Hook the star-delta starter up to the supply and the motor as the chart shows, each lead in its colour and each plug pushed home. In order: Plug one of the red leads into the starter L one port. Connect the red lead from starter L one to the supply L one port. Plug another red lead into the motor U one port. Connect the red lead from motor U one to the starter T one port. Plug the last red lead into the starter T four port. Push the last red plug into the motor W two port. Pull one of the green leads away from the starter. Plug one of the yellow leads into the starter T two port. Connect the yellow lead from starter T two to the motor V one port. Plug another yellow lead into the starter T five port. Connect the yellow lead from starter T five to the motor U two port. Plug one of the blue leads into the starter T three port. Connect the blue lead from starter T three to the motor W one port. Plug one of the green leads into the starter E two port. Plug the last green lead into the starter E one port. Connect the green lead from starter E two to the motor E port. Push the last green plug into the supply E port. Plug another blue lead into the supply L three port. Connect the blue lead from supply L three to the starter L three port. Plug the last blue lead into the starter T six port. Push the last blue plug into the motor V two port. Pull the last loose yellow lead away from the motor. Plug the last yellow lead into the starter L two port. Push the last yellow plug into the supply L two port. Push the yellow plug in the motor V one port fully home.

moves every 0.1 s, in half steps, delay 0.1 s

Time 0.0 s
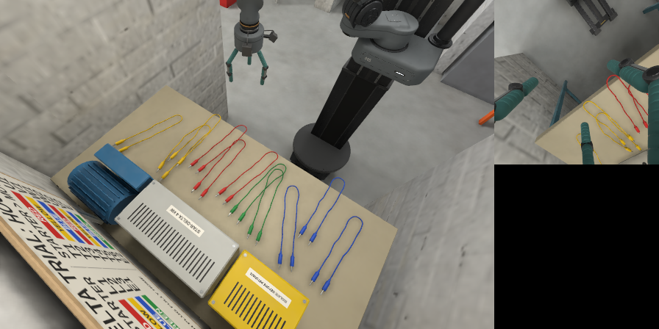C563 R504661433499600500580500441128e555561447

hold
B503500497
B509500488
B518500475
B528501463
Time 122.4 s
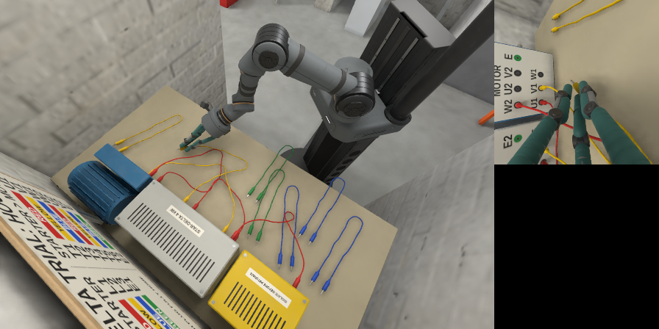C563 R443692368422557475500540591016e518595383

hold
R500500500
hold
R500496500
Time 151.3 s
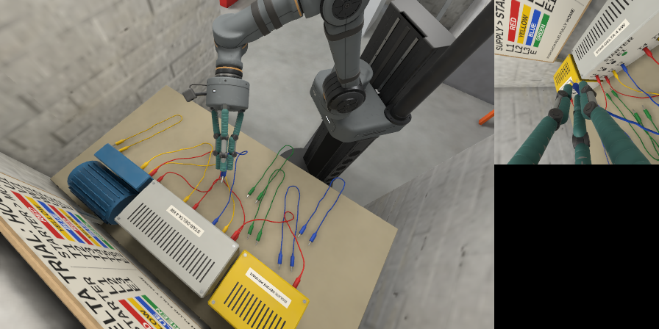C563 R484622315492558419416540537015e544557375

R415518562499514502500
R417524563499514502500
R417526563500514500500
R417530563500514500500
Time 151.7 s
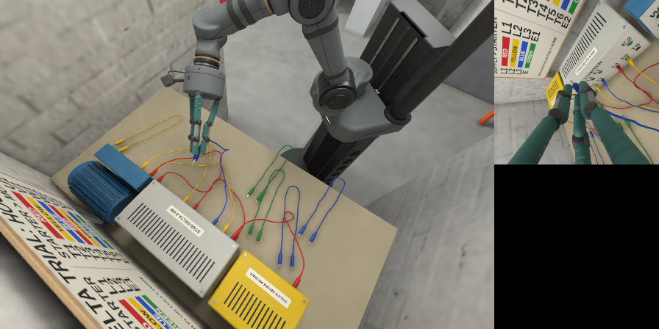C563 R465627329484558420420541545015e531562382

R419534563499514502500
R421538564499514502500
R422540562499514502500e451544532
R422540560500516500500e453542533
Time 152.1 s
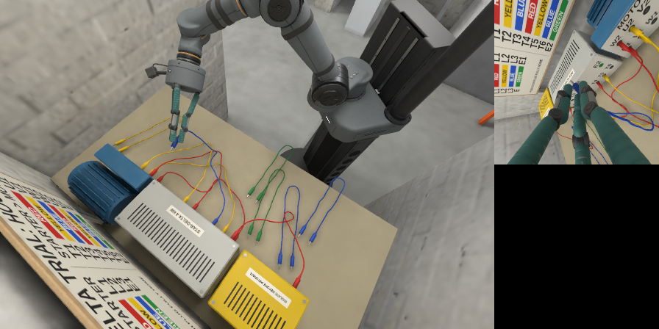C563 R447635343477557421425541552015e518570390

R423544558500516500500e452544534
R428548556501514503500e456544531
R436554550501514503500
R449556538499514502500
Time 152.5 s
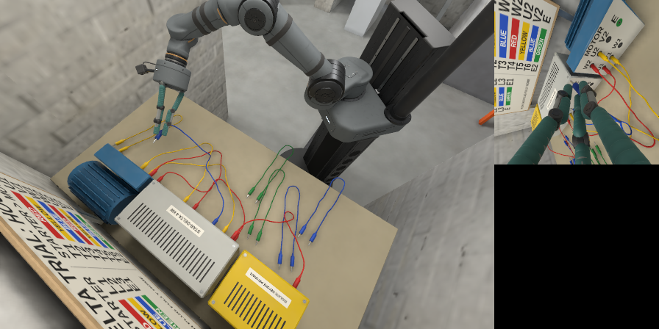C563 R433644354470557424429541558015e510578396

R459556526500512500500
R468556519502510501500
R473558516502510501500
R479562512500510500500
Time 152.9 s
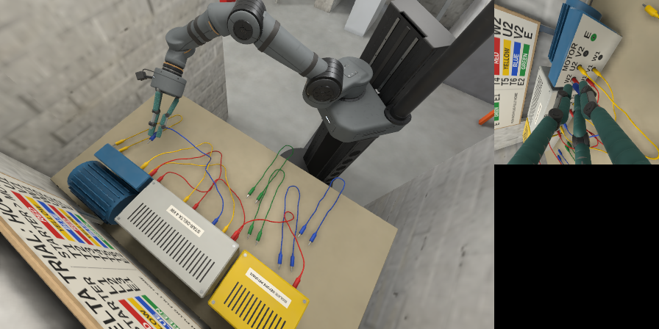C563 R425657359464557426434541563015e503587400

R484564509500510500500
R484564509502508501500
R485564507502508501500
R485562507500510500500
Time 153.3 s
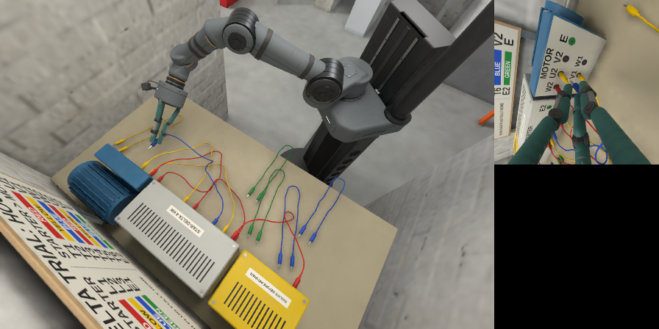C563 R421671361460557429438540567015e499596401

R484562505500510500500
R480554497502508501500
R479544488
R476530477
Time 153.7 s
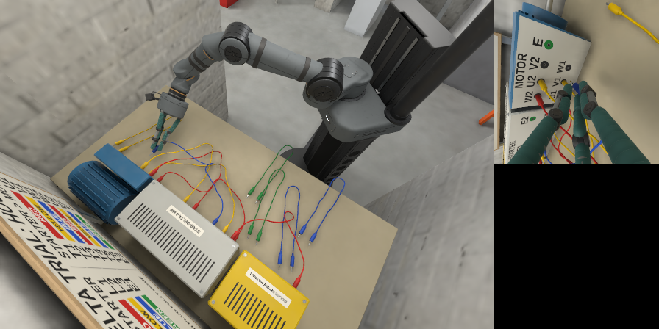C563 R416685361456557431442540571015e495607401

R476520471499502502500
R477516469
R476512471
R477510473
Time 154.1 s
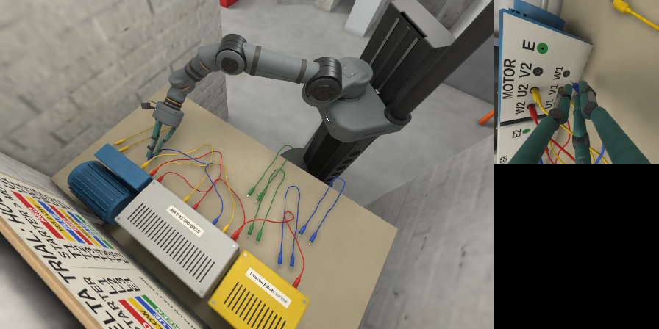C563 R411689354455557431442540571015e492613397

R482506477
R491502489500502500500
R499500496
hold
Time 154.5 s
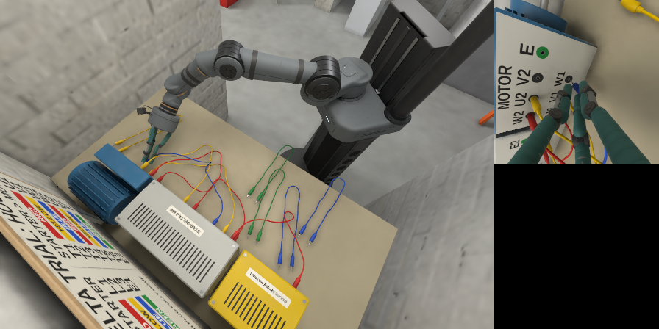C563 R408690351455557432443540571015e491615395

R500500500
hold
hold
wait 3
R498500495
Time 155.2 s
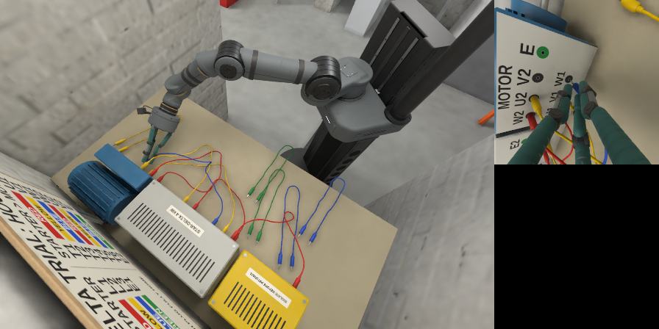C563 R409690351455557432443540572015e491615395

R493500489
R493502489
R492500491
R494500492
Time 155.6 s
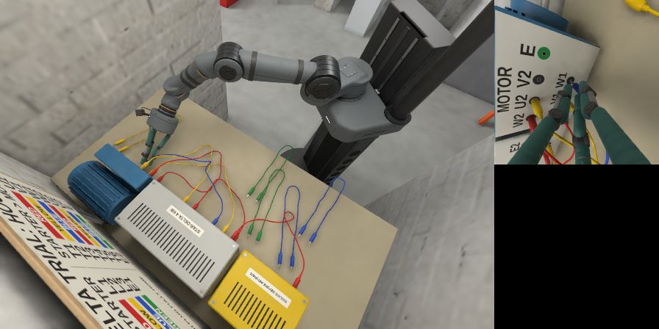C563 R407690349455557431443540571015e490616394

R494500494
R496500494
hold
hold
R497498497497500503500
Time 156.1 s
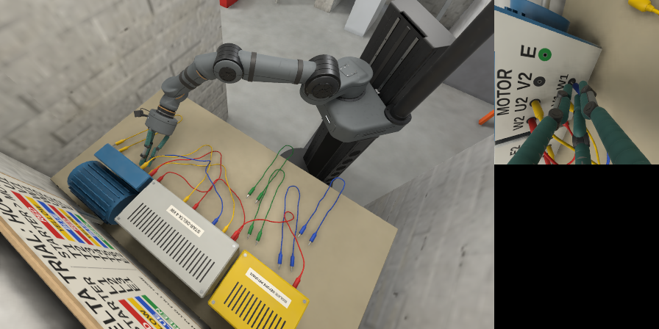C563 R407690348455557432443540571015e490616394

R494498494494500504500
R492498491494500506500
R495500490494500506500
R495500490494500506500
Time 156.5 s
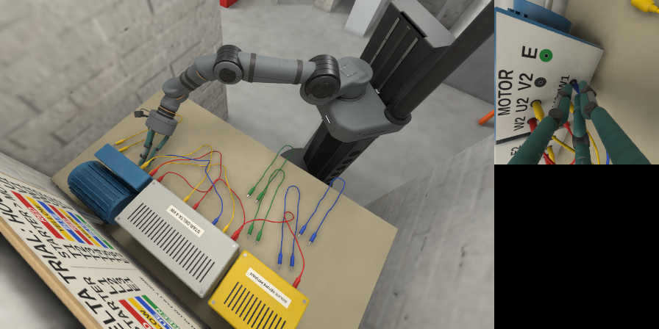C563 R406690348454554430442541570015e490618394

R495498490492500504500
R493498483495500502500
R491498476
R491498476
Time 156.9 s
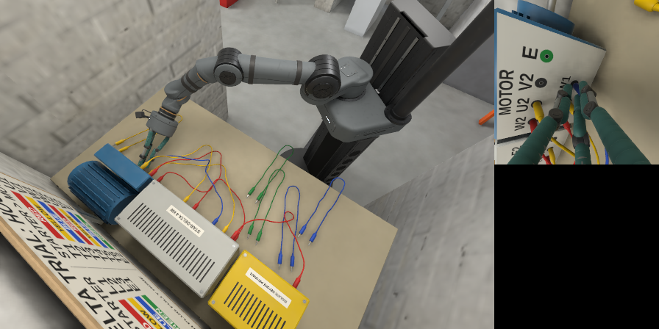C563 R405690347452551428441542569015e490621394

R496498482
R500498494
R502498501
R503498503
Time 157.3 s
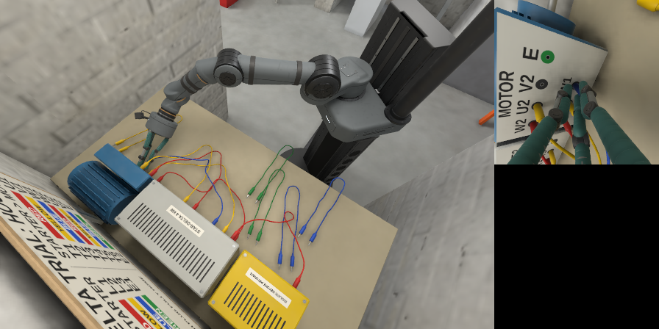C563 R405690346452551428441542569015e490620394

hold
hold
R504498501500500500514
R504498501500500500508
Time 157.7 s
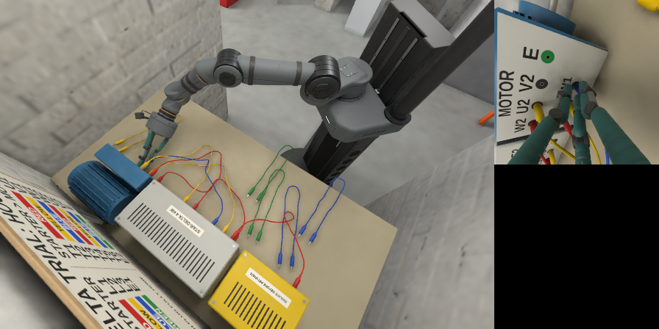C563 R405690346452550428441542569015e490621394

hold
hold
R504498508
R514494520
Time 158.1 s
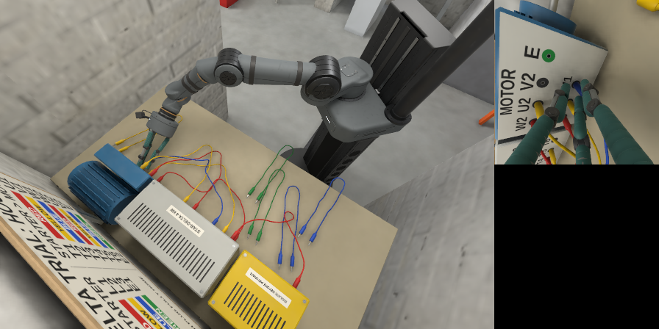C563 R405690347452550428441542569024e490620394

R524488534e516482514
R532486543
R538484549
R543484559
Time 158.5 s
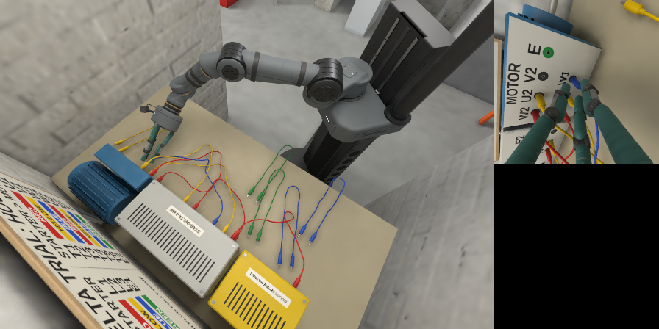C563 R411687354451550428441542569024e494614398

R548480563
R549478561
R545462547498496499500
R541436529496496501500
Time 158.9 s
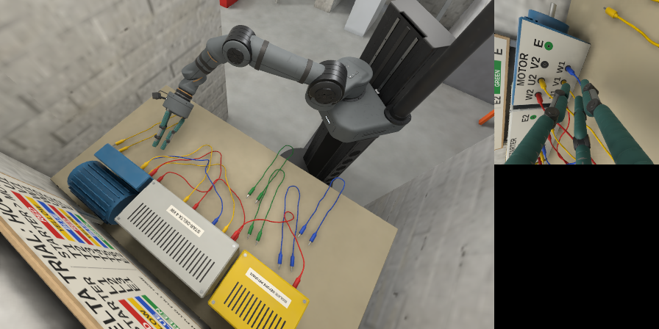C563 R420683366451550429441542569024e499608404

R540418505495498502500
R545408486495498502500
R556416471495496502500
R575442460498496499500
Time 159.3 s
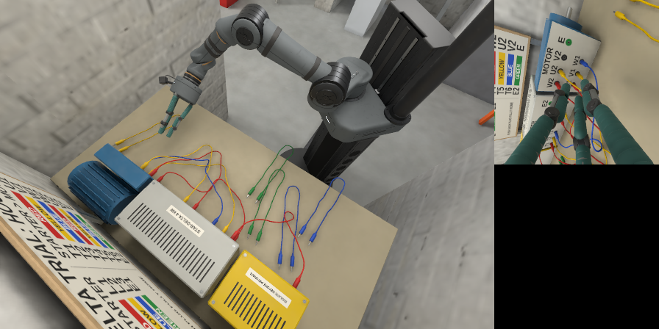C563 R429667369450547427440543568024e507593405

R588468452501496496500
R596486446503496497500
R598498447503496497500
R598502447503496497500e564466461
